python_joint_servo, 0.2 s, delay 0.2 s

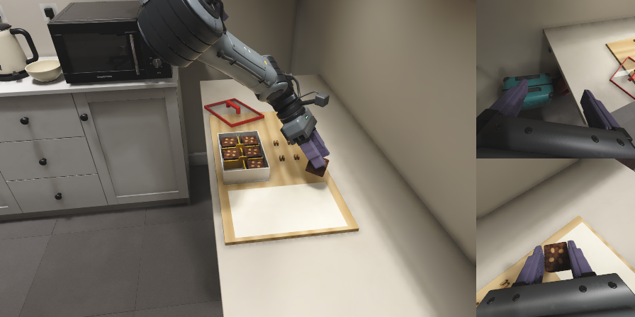R joints 0 60 -43 98 -6 -66 -72, 395 -504 119, 35 -55 -76, -76 -64 11, 43. L joints 21 66 -43 84 -36 14 -136, 523 386 221, 49 -54 -68, -74 -67 0, 94. Torso joints 652. Base. Camera -89 -1013 626, 36 71 -61, 89 -45 0
right.servo_j([-0.007, 1.053, -0.743, 1.705, -0.102, -1.148, -1.263])
right.gripper.move(0.043)
left.servo_j([0.368, 1.147, -0.742, 1.469, -0.623, 0.240, -2.378])
left.gripper.move(0.094)
torso.move(0.652)
base.move(0.000, 0.000, 0.000)

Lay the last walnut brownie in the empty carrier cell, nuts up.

right.servo_j([0.069, 1.160, -1.303, 1.877, 0.673, -1.045, -1.668])
left.servo_j([0.366, 1.147, -0.742, 1.471, -0.621, 0.239, -2.378])
